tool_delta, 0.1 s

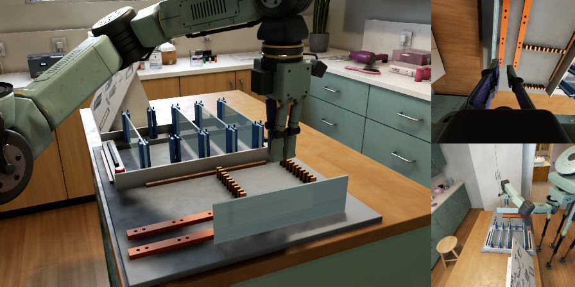R 99 253 610, 0 100 1, -46 -1 89, 15. Base. Camera 405, -1 37 93, 100 3 0

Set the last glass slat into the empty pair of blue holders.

R504475522501500512500 B500500500
